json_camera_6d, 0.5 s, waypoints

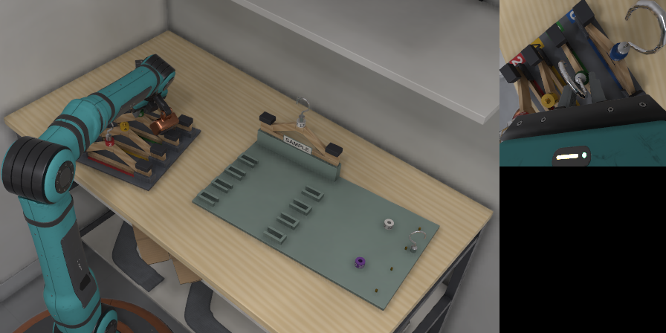R -327 -166 1979, -33 38 86, 76 -43 48, 23. Camera 1376, 3 -72 -69
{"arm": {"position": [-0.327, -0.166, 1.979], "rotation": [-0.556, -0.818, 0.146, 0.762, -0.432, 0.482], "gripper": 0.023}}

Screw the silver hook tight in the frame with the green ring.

{"arm": {"position": [-0.327, -0.166, 1.978], "rotation": [-0.516, -0.839, 0.171, 0.801, -0.402, 0.444], "gripper": 0.040}}
